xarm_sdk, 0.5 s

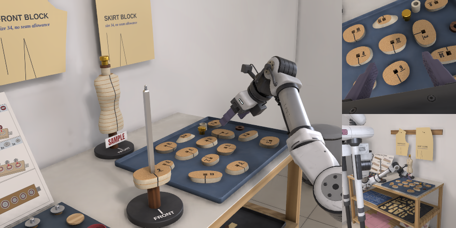R 761 73 871, 70 3 -72, 4 -100 0, 76. Base. Camera 69 839 1213, 76 -58 -30, -62 -78 -5
arm.set_servo_cartesian([760.6, 72.5, 870.5, -179.7, -44.2, 2.2])
arm.set_gripper_position(586)
base.move(0.0, 0.0, 0.0)

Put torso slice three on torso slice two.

arm.set_servo_cartesian([849.8, 10.7, 830.2, -180.1, -44.7, 8.6])
